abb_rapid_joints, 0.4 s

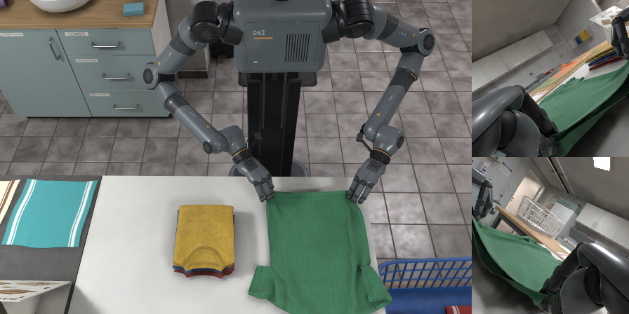R joints -7 43 -32 119 -164 20 -158, 437 -38 47, 39 33 -86, 76 42 50, 0, tips 14 38 124, 24 50 125, 6 50 126, -13 48 121. L joints -23 60 -26 120 24 -1 20, 446 228 45, 38 -33 -87, -75 43 -49, 0, tips 14 -40 123, 24 -48 124, 6 -50 126, -13 -48 121. Torso joints 778. Base. Camera 1223 -101 1284, -60 -3 -80, -1 100 -3
T_ROB_R: MoveAbsJ [-7.2,43.2,-31.6,119.0,-164.2,20.4,-157.7], vmax, fine, tool0;
T_ROB_R: g_MoveTo 0.0;
T_ROB_R: Set_thumb [14.1,37.8,123.9];
T_ROB_R: Set_index [23.7,49.7,124.7];
T_ROB_R: Set_middle [5.6,50.3,126.0];
T_ROB_R: Set_ring [-12.7,48.1,120.5];
T_ROB_L: MoveAbsJ [-23.1,60.0,-25.5,120.3,23.7,-1.4,19.6], vmax, fine, tool0;
T_ROB_L: g_MoveTo 0.0;
T_ROB_L: Set_thumb [14.0,-39.8,123.3];
T_ROB_L: Set_index [23.6,-48.5,124.3];
T_ROB_L: Set_middle [5.6,-50.0,125.6];
T_ROB_L: Set_ring [-12.6,-47.7,121.3];
Set_torso [778.5];
Set_base [0.0,0.0,0.0];

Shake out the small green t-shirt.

T_ROB_R: MoveAbsJ [-8.1,43.0,-31.7,119.0,-164.8,19.8,-157.8], vmax, fine, tool0;
T_ROB_R: g_MoveTo 0.1;
T_ROB_R: Set_thumb [22.3,77.0,102.7];
T_ROB_R: Set_index [21.8,25.3,112.2];
T_ROB_R: Set_middle [5.6,36.3,118.3];
T_ROB_R: Set_ring [-12.3,48.9,120.9];
T_ROB_L: MoveAbsJ [-24.0,59.8,-25.5,120.2,23.4,-0.7,19.2], vmax, fine, tool0;
T_ROB_L: Set_thumb [22.7,-78.0,102.6];
T_ROB_L: Set_index [21.6,-25.6,112.1];
T_ROB_L: Set_middle [5.6,-36.6,118.4];
T_ROB_L: Set_ring [-12.2,-47.7,121.3];
Set_base [-0.1,0.0,0.0];
